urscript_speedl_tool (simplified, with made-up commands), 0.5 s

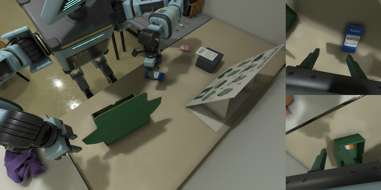R -250 521 156, 17 98 13, -52 -2 86, 40. L 46 611 557, 15 99 -7, 37 1 93, 75. Base. Camera 714, -3 83 56, 100 3 0

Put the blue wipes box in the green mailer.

right: speedl(in_tool([0.000, 0.000, 0.000, 0.00, 0.00, 0.00]), a=5)
right: rq_move(163)
left: speedl(in_tool([0.023, 0.117, 0.053, -0.04, 0.00, -0.23]), a=5)
left: rq_move(80)
set_base([0.000, 0.000, 0.000])
